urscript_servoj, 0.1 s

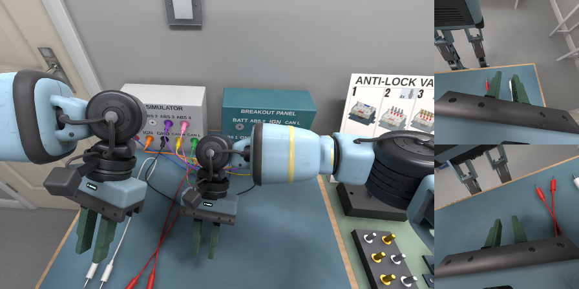R joints 104 12 -97 89 -61 83 -96, 338 27 51, -65 13 -75, 20 98 -1, 23. L joints 123 38 -99 118 -53 106 -121, 302 191 174, -61 25 -75, 39 92 -1, 23. Torso joints 407. Base. Head 0 46. Camera 194 0 514, 70 0 -72, 0 -100 0
servoj([1.8110, 0.2027, -1.6850, 1.5472, -1.0560, 1.4518, -1.6717]) # right
rq_move(202) # right
servoj([2.1413, 0.6613, -1.7241, 2.0516, -0.9198, 1.8496, -2.1081]) # left
rq_move(202) # left
set_torso([0.407])
set_base([0.000, 0.000, 0.0000])
set_head([-0.0004, 0.7996])

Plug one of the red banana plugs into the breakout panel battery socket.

servoj([1.8113, 0.2063, -1.6849, 1.5524, -1.0569, 1.4499, -1.6708]) # right
servoj([2.1420, 0.6582, -1.7239, 2.0521, -0.9181, 1.8486, -2.1046]) # left
set_base([0.000, 0.029, 0.0598])
